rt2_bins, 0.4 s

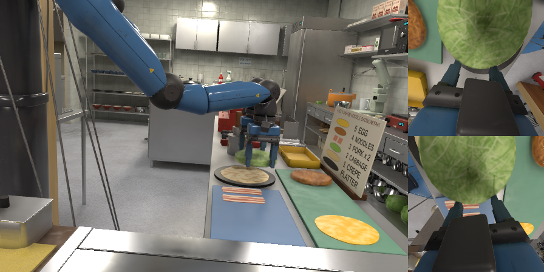R 607 3 91, 0 0 -100, 100 0 0, 66. L 607 146 92, 1 -1 -100, -100 -1 -1, 66. Base. Camera 371 -966 373, 5 98 -21, 100 -4 7

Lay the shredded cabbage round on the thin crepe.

0 128 128 128 128 128 128 81 128 128 128 128 128 128 84 129 128 128
